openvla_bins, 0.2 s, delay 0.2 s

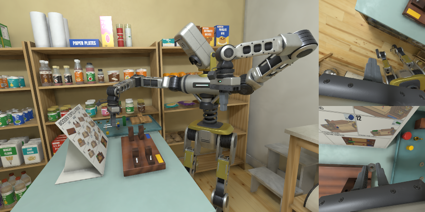R -293 113 1046, -7 97 24, -52 -24 82, 22. L 257 7 663, 5 98 20, -43 -16 89, 0. Base. Camera 439, -4 -98 -20

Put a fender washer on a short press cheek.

144 136 95 127 111 123 38 128 128 128 128 128 128 0 128 128 128
